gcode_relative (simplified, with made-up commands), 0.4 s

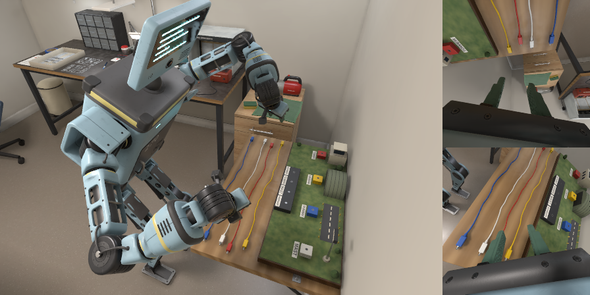R 525 -219 117, 8 62 -78, 69 53 49, 44. L 533 241 178, 10 57 -81, -93 35 13, 44. Base. Camera 690 -740 792, -30 72 -62, 93 37 -2

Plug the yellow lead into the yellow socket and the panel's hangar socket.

T1 G91 G1 X26.2 Y-2.2 Z-41.3 A-20.1 B3.3 C-14.1 S33.0
T2 G91 G1 X24.2 Y34.4 Z-65.0 A5.8 B-7.4 C15.4 S33.0
